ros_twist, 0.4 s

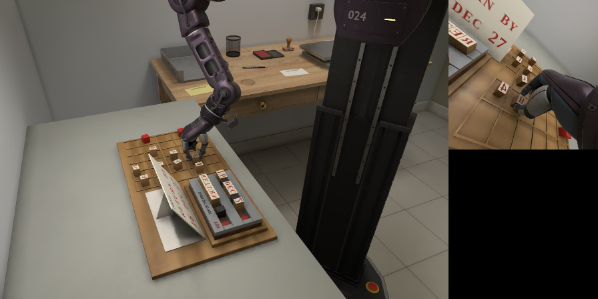R 255 -363 36, 1 0 -100, 74 -67 0, 7, tips 12 25 104, 13 52 105, 6 36 60, -8 34 53, -17 32 48. Base. Camera 874 130 591, -70 -44 -56, -54 84 0

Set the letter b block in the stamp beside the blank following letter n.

twist: {linear: {x: 0.000, y: 0.001, z: 0.041}, angular: {x: 0.00, y: 0.00, z: 0.00}}
gripper: {position: 0.000}
thumb: {thumb_x: 0.000, thumb_y: 0.000, thumb_z: 0.000}
index: {index_x: 0.000, index_y: 0.000, index_z: 0.000}
middle: {middle_x: 0.000, middle_y: 0.001, middle_z: -0.010}
ring: {ring_x: 0.000, ring_y: 0.000, ring_z: -0.003}
little: {little_x: -0.001, little_y: 0.001, little_z: -0.007}
cmd_vel: {linear: {x: 0.000, y: 0.000}, angular: {z: 0.000}}
